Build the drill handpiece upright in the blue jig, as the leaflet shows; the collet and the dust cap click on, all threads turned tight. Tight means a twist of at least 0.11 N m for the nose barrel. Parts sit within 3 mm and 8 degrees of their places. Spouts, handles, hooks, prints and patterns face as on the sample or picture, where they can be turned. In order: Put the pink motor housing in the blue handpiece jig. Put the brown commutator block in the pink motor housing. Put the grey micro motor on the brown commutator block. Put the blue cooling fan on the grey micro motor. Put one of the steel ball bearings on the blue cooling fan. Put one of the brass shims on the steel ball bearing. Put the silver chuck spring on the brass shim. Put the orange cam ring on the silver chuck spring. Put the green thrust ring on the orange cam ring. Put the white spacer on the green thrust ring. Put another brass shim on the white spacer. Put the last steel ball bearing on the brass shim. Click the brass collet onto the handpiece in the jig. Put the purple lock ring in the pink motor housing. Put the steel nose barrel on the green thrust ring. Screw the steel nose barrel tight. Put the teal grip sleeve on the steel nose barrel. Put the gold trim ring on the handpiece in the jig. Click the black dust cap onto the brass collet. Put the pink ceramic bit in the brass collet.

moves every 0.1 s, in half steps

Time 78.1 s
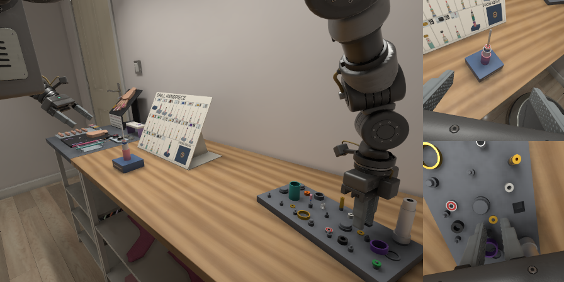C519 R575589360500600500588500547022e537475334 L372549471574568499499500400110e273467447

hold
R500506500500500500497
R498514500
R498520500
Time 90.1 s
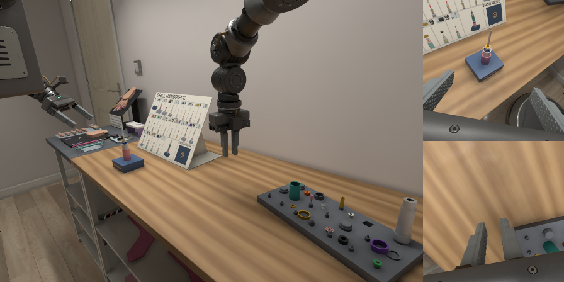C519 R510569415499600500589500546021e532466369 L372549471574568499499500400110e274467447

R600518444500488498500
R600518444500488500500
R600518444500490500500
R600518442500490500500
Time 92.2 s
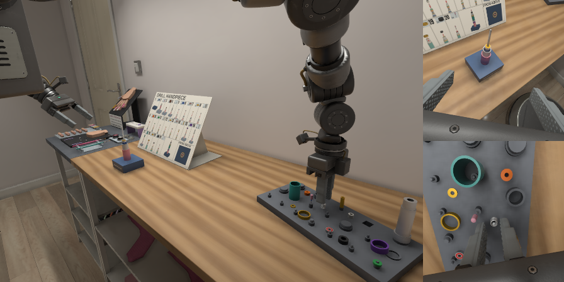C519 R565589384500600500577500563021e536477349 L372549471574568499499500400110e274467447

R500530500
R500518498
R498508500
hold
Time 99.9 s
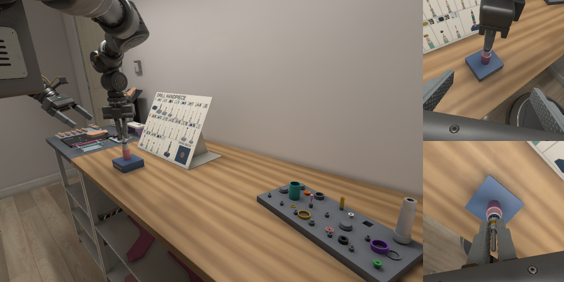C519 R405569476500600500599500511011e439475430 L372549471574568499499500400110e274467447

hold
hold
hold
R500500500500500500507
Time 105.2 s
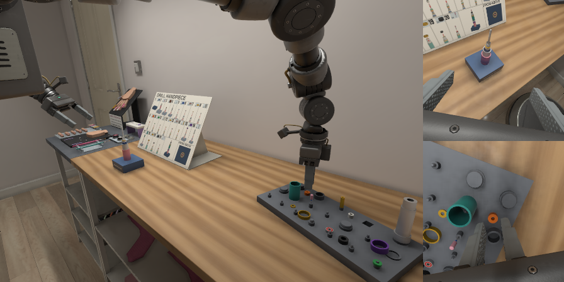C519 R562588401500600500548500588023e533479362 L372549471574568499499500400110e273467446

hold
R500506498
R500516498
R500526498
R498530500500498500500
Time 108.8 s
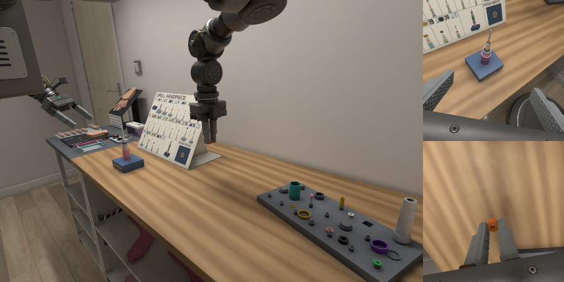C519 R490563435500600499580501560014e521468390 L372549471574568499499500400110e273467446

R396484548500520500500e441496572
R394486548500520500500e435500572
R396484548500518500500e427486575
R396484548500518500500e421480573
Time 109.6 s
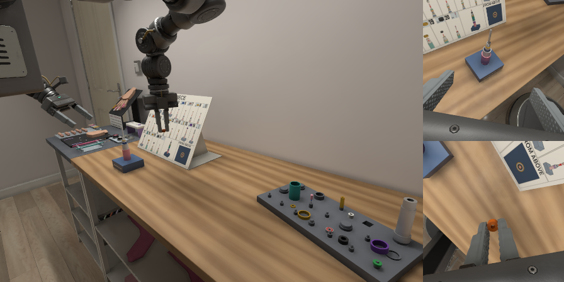C519 R449557454500600500593500538014e490462418 L372549471574568499499500400110e273467447

R396484548500518500500
R396482548502518500500
R396486546500518500500e395484536
R398486546500518500500e389482532
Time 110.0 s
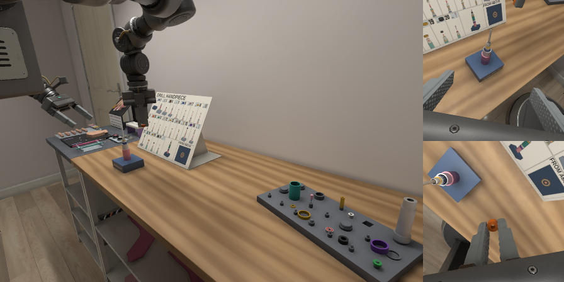C519 R428554464500600499597500526014e470462427 L372550471574568499499500400110e273467446

R400484546500516500500e389490526
R408484543502516500500e397500516
R427490533502514500500
R447492526502510500500
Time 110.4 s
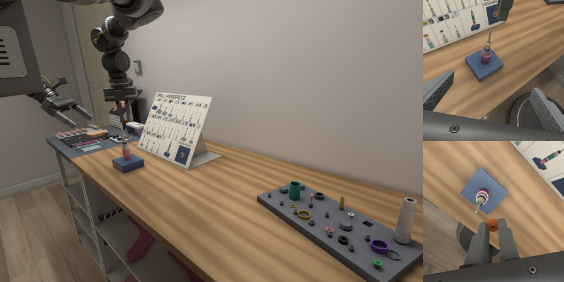C519 R410551472500600500599500515014e449460431 L372550471574568499499500400110e273467447

R467494515
R482498507500502500500
R494498504
hold
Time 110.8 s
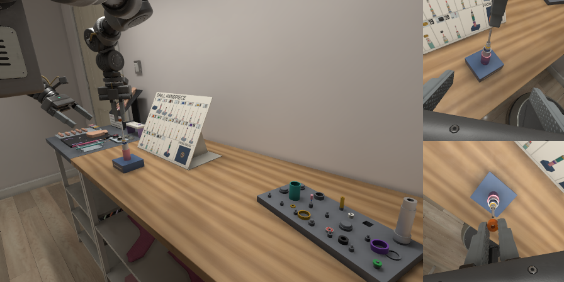C519 R405551475500600500599500512014e443461431 L372549471574568499499500400110e273467446

hold
R500500500
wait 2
R500508500500502500500
R500518498
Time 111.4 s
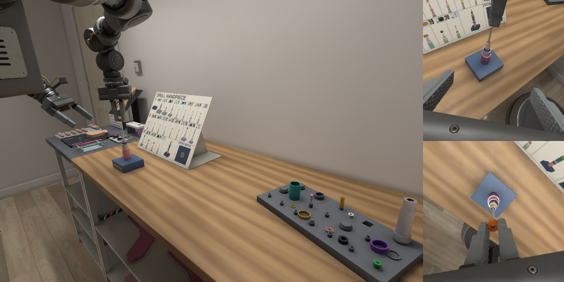C519 R405551475500600500599500512014e443461431 L372549471574568499499500400110e273467446

R500526498
R500528500
R500522500
R500514500
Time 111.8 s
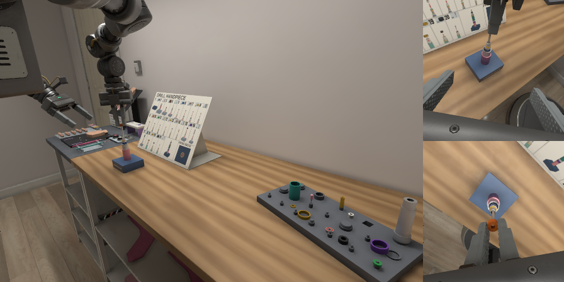C519 R405556475500600500599500511014e442465431 L372549471574568499499500400110e273467446

R500506500
hold
hold
R500512498
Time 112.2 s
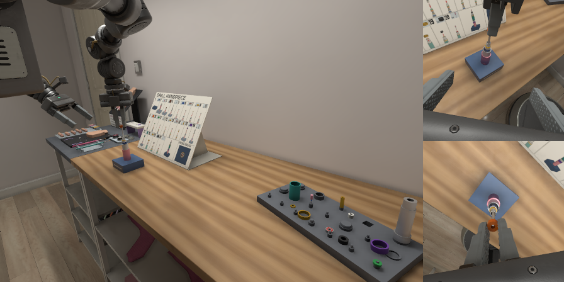C519 R405557475500600500599500511014e442466431 L372549471574568499499500400110e273467446

R500526498
R500540500
R500544500
R500538500
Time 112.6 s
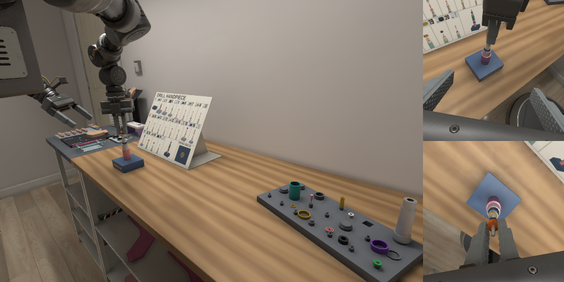C519 R405563475500600500599500511014e440470431 L372549471574568499499500400110e273467446

R500524500
hold
hold
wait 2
R500500500500502500510
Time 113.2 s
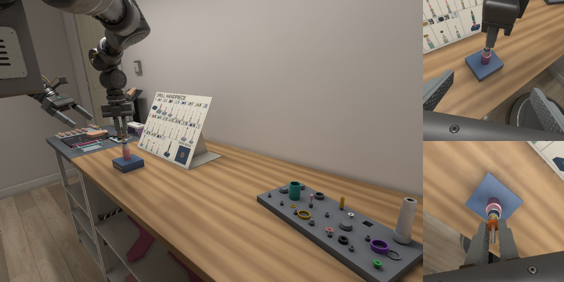C519 R405567475500600500599500512014e440473431 L372549471574568499499500400110e273467446

R500500500500502500508
hold
hold
R500494498
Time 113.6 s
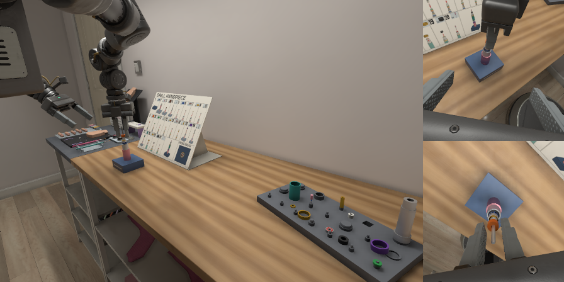C519 R405567475500600500599500511022e440473431 L372549471574568499499500400110e273467446

R500482498
R502464500
R502442500
R506430494e522444501
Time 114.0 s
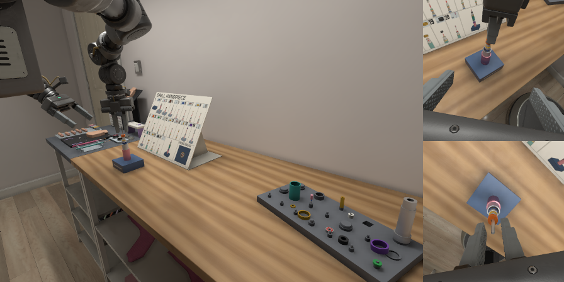C519 R405560475500600500599500511022e442469431 L372549471574568499499500400110e273467446

R517426487
R535442469500498500500
R560464450
R581492435
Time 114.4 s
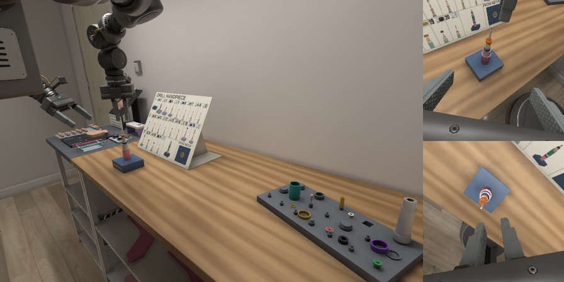C519 R412549469500600500599500512022e454459430 L371549471574568499499500400110e273467446

R589510429
R589520425e611506472
R587522425498498500500e607506466
R587522425e600506462
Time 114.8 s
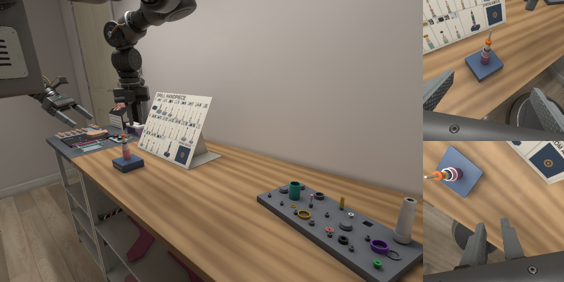C519 R429552455500600501599500512022e476459425 L372549471574568499499500400110e273467447

R587522425e600512456
R589520425e594510452
R591524425e594512446
R589522427e588510441
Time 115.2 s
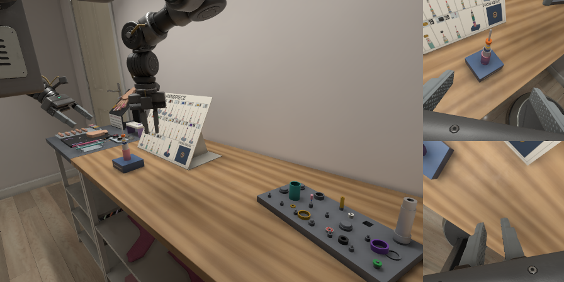C519 R446556440500600500599500512022e495462415 L372549471574568499499500400110e273467446

R587524427500498500500e585514435
R587520427e583510429
R589522425498498500500
R589522425
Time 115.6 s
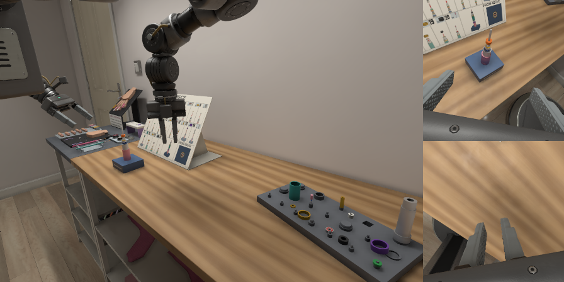C519 R464560426500600500599500513022e512464401 L372549471574568499499500400110e273467446

R589524425
R587522425
R589522425500498500500
R587522427e558508392
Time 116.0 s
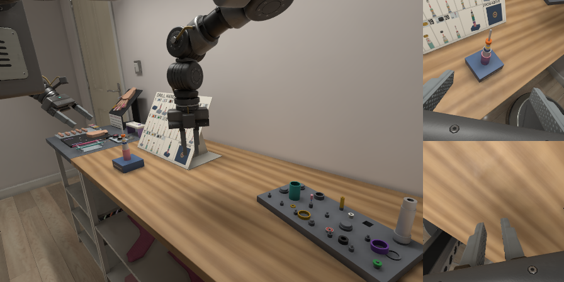C519 R481565411499600500599501514022e526467381 L372549471574568499499500400110e273467446

R589522425e548504390
R589520427
R589520425
R587522425
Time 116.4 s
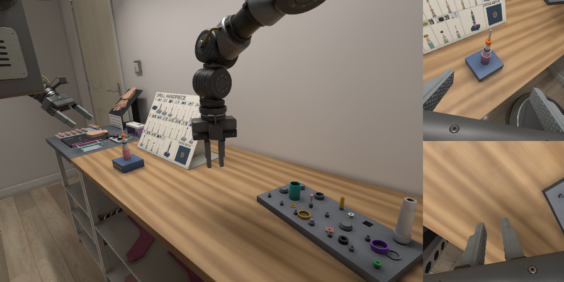C519 R498569396499600500599501515022e535469358 L372549471574568499499500400110e273467446

R587522425500498500500
R587522427
R589522427
R587522427
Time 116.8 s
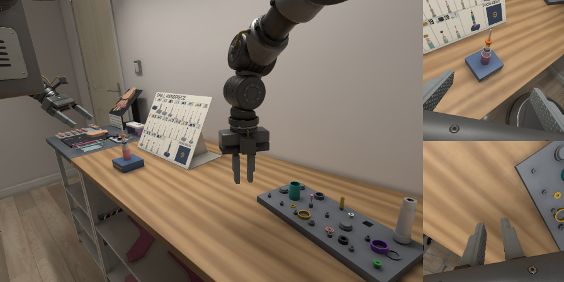C519 R515574382499600500599501515022e537470336 L372549471574568499499500400110e273467446

R589522425500498498500
R589522425
R587522427
R587520427
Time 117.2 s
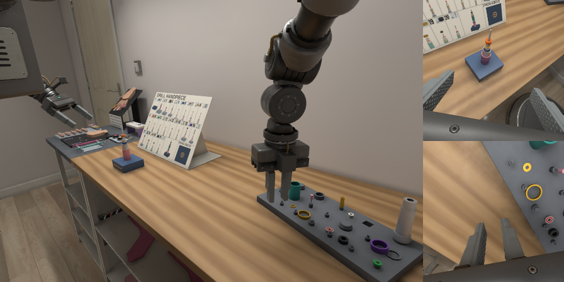C519 R533578367499600500599501516022e536469320 L372549471574568499499500400110e273467446

R589520427
R589522425
R587522427500498500500
R587522427
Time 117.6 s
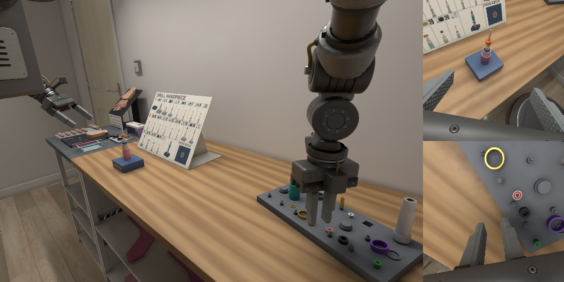C519 R550582352499600500599501517022e534468312 L372549471574568499499500400110e273467446

R585520431
R574518437
R560514450
R539510467500498498500
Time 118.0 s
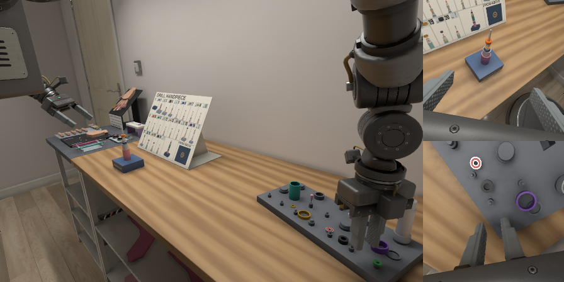C519 R565586340499600500598501517022e534469313 L372549471574568499499500400110e273467446

R525506481
R512502490
hold
hold
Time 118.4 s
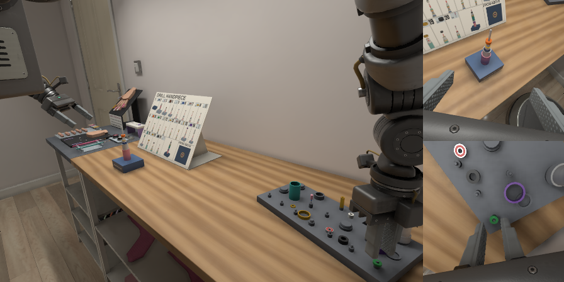C519 R568587337500600500598500518022e535469314 L372549471574568499499500400110e273467446

hold
R500508500
R500516500
R500522500
R500524500500500498500
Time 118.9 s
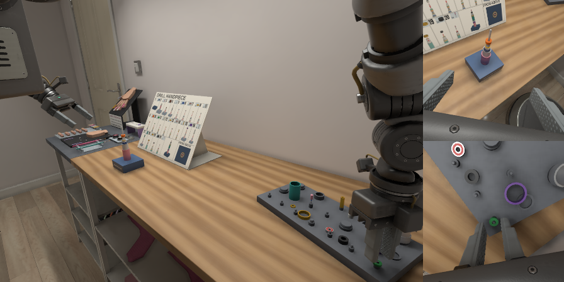C519 R568589337500600500598500518022e535470316 L372549471574568499499500400110e273467446

R500522500
R500514500
R500506500
hold
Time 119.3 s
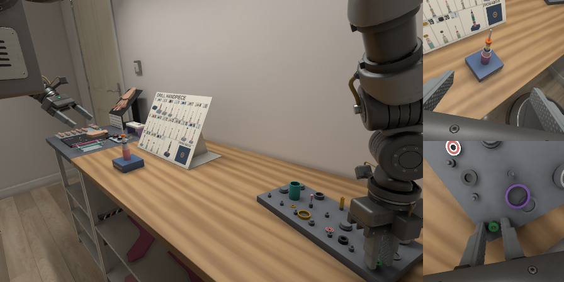C519 R568593337500600500598500518022e536471319 L372549471574568499499500400110e273467446

hold
R500500500500500500487
hold
hold
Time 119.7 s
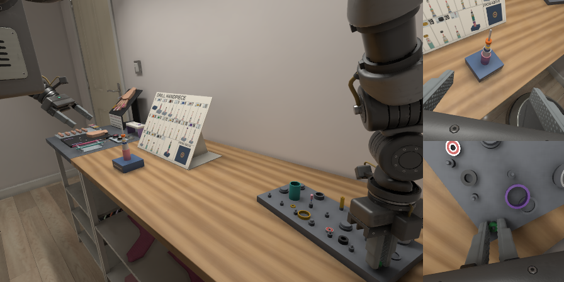C519 R568593337500600500598500518013e536471319 L372549471574568499499500400110e273467446

hold
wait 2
R498486500
R496470502
R483448515
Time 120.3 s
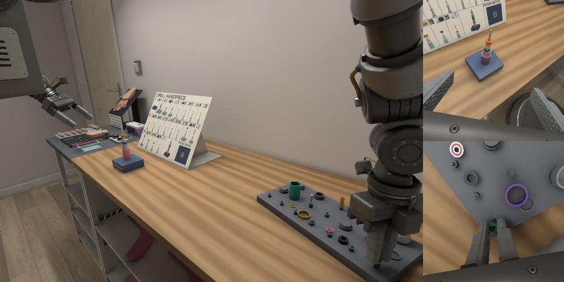C519 R568589337501600500598499518013e535470317 L372549471574568499499500400110e273467446

R463434531
R440440550500502500500
R421454565
R411472577
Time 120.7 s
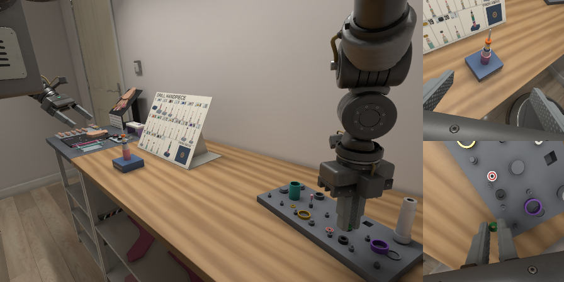C519 R556578348501600500599499517013e533466309 L372549470574568499499500400110e273467446

R407480578
R407484578
R407484576500502502500
R407484576
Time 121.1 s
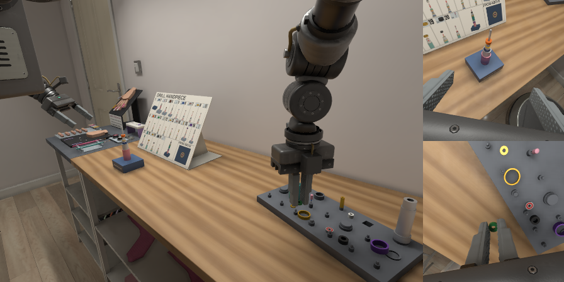C519 R538575363501600500599499516013e535467314 L372549471574568499499500400110e273467446

R407484576
R407482578
R407482578
R407484578500502500500
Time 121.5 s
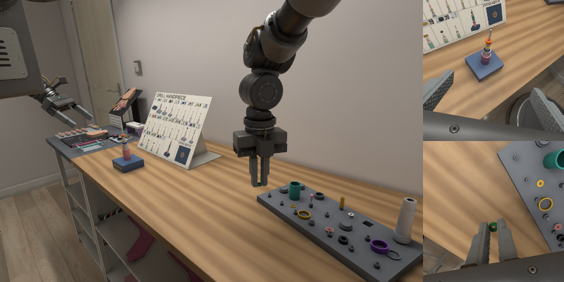C519 R520572379500600500599500516013e537470328 L372549471574568499499500400110e273467446

R409484577
R407484576e496512610
R407482576e487506620
R409482577e481500621
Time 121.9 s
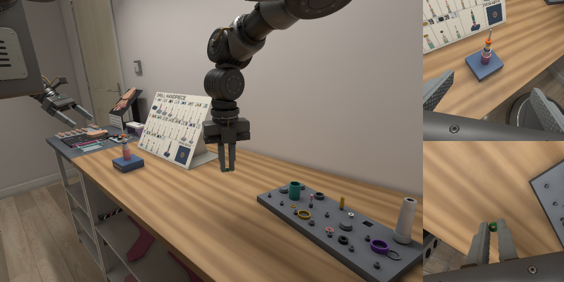C519 R502568394501600500599499515013e536472349 L372549471574568499499500400110e273467446

R407482578500502502500
R407484576
R407484576
R407484576e445486622
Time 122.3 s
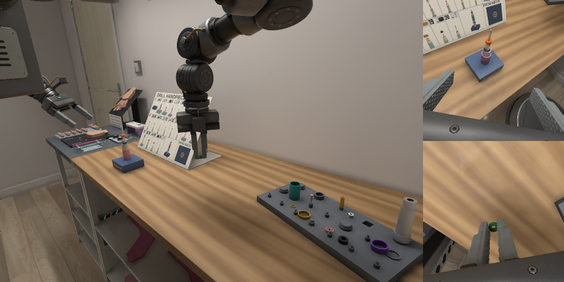C519 R484565409500600500599500514013e529473373 L372549471574568499499500400110e273467446

R407484576e435466624
R407482576500502500500e425470617
R409482577e424484601
R407482576e420490593
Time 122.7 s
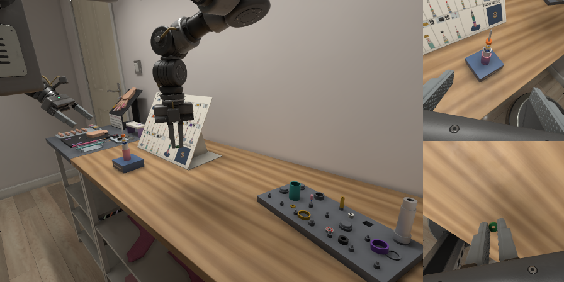C519 R465562425500600499599500513013e516468397 L372549471574568499499500400110e273467447

R409484577e417492587
R409482575e415490577
R407482576502502500500e407472574
R407482576e403468568
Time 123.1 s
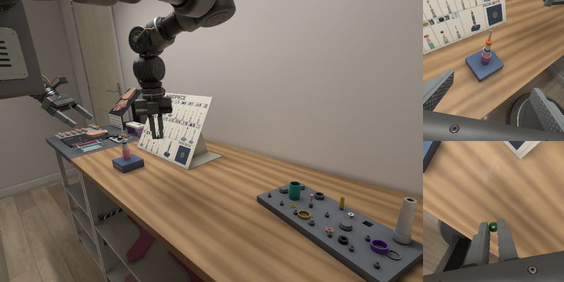C519 R447559440500600500599500513013e498465413 L372549471574568499499500400110e273467446

R409484577e404476560
R409482577
R409482577
R409484575500502500500
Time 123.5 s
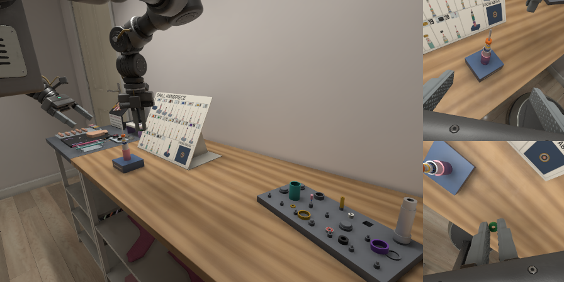C519 R429555455500600500599500512013e478462424 L372550471574568499499500400110e273467447

R409484577
R409482575
R413484573
R428486559
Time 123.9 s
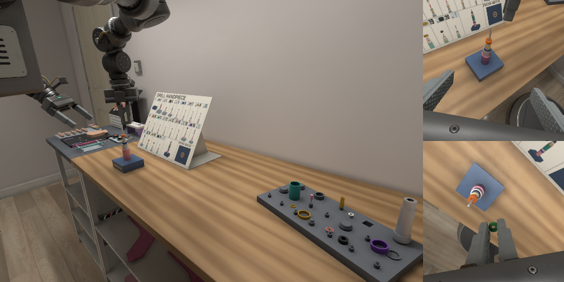C519 R412552470500600499599500512013e455462430 L372550471574568499499500400110e273467447

R446490546
R467492529502502500500
R483496517
R494498508
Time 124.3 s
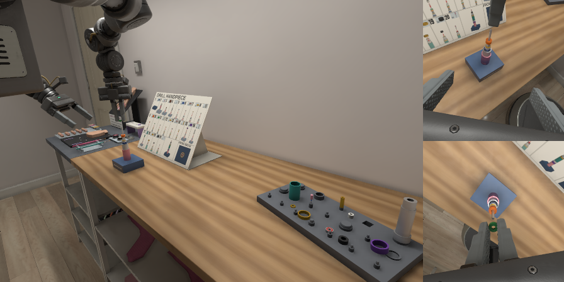C519 R405551476500600500599500511013e442462431 L372549471574568499499500400110e273467447

hold
hold
R500508500
R500518500
R500526500500498500500
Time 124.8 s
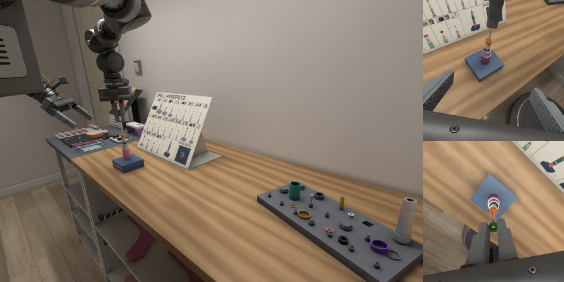C519 R405552476500600500599500511013e442464431 L372549471574568499499500400110e273467447

R500528500e494510500
R500522500
R500514500
R500506498
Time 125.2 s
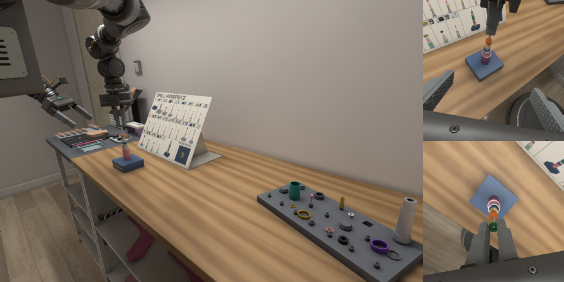C519 R405557476500600500599500512013e441465431 L372549471574568499499500400110e273467446

hold
hold
hold
R500510500
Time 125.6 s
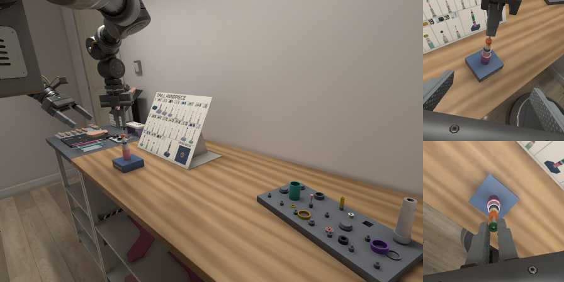C519 R405557476500600500599500512013e441466431 L372549471574568499499500400110e273467446

R500520500
R500532500
R500534500
R500530500
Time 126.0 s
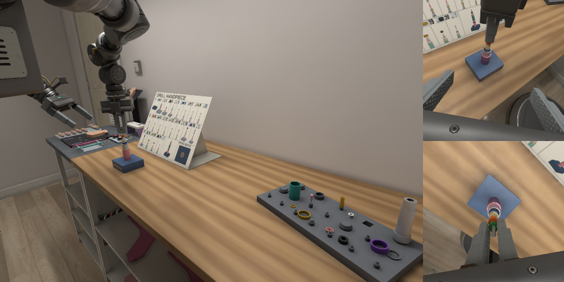C519 R405562476500600500599500512013e440470431 L372549471574568499499500400110e273467446

R500518500
R500510498
hold
hold
R500500500500500500510
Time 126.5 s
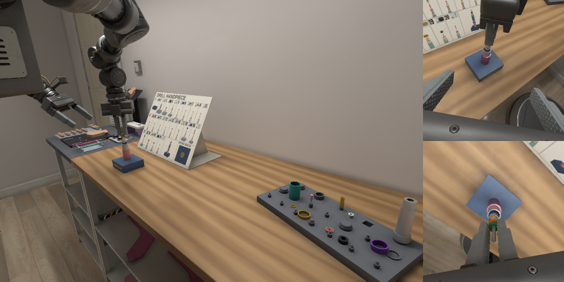C519 R405565476500600500599500512013e439471431 L372549471574568499499500400110e273467447

R500500500500500500508
hold
hold
R502494500
